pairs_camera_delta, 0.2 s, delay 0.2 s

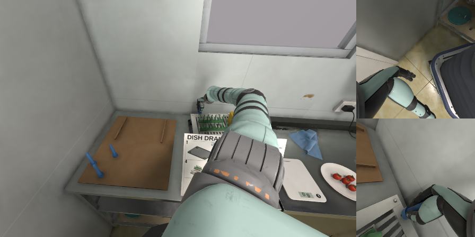R 143 -59 927, -4 75 66, -37 -63 68, 9, tips 13 28 104, 18 48 106, 3 50 105. L -237 901 426, 67 53 52, 74 -43 -52, 81, tips 13 10 103, 18 -89 104, 3 -90 105. Base. Head -58 41. Camera 1499, 2 -75 -66

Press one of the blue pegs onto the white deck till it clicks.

R: position x=+0 y=+7 z=+6 rotation rx=+0.1 ry=+0.0 rz=+0.0 grip=-9 thumb thumb_x=+1 thumb_y=+9 thumb_z=-3 index index_x=-1 index_y=-6 index_z=-2 middle middle_x=+0 middle_y=-3 middle_z=-1 | L: position x=+0 y=+0 z=+0 rotation rx=+0.0 ry=+0.0 rz=-0.1 thumb thumb_x=+0 thumb_y=+0 thumb_z=+0 | base forward=+0 left=+0 turn_left=+0.0
